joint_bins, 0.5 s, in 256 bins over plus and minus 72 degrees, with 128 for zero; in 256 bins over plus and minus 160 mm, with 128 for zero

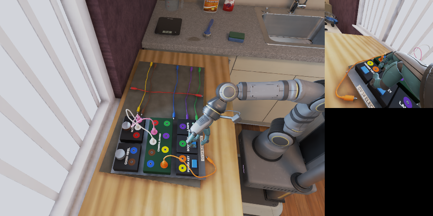R joints 23 -7 28 102 49 55 -33, 447 183 997, -8 44 -90, 88 45 14, 10, tips 15 23 90, 15 56 91, 5 37 62. Torso joints 356. Base. Camera 526 507 1623, 9 -61 -79, -99 -14 -1

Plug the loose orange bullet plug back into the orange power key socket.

124 115 130 135 118 124 109 33 128 128 128 128 128 128 128 128 128 128 128 128 128
